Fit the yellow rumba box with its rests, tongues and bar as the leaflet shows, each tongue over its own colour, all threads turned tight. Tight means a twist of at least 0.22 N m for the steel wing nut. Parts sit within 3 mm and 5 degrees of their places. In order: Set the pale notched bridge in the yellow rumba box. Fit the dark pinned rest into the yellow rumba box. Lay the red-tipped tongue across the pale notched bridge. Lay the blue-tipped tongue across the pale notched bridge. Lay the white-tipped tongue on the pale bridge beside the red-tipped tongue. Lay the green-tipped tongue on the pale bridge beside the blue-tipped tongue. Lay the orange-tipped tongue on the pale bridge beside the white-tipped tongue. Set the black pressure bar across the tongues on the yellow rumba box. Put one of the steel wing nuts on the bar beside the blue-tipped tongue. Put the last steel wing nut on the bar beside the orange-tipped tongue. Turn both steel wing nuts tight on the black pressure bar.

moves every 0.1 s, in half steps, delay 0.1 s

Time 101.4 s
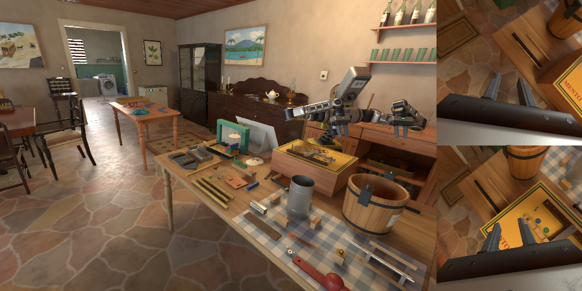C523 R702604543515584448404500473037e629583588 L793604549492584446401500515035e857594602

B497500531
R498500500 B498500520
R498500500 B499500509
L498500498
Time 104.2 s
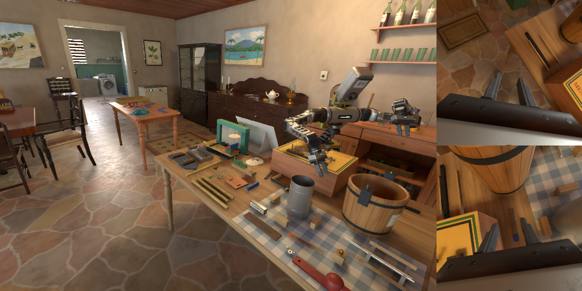C523 R650648492534584457421500438046e628602587 L800605555497584446400500506035e859594610

R498538498
R500518500
hold
hold
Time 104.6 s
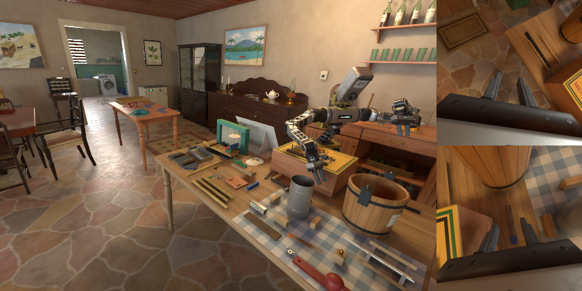C523 R650656492534584457421500438046e628604587 L800605555497584446400500506035e859594610

hold
hold
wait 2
Re500492498
Re499478494
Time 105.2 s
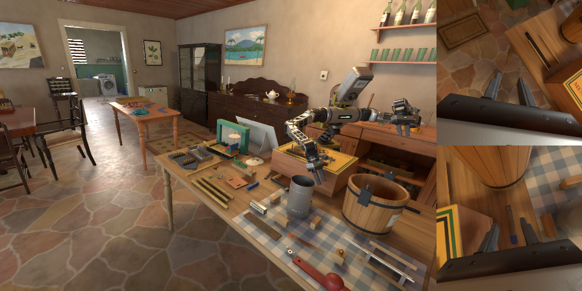C523 R650656492534584457421500438046e628603587 L800604555497584446400500506035e859594610

Re499476494
R500500500e499476496
Re500476498
Re501476494
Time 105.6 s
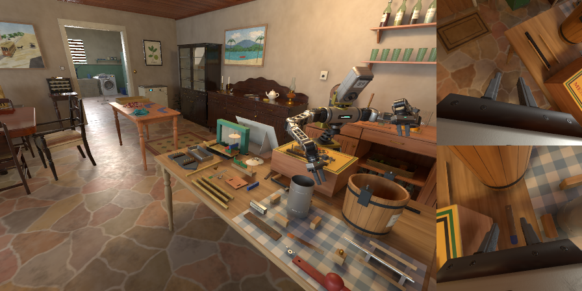C523 R650656492534584457421500438046e628598586 L800605555497584446400500506035e859594610

Re503476491
Re503476493
Re505474493 Le502498502
Re507476495
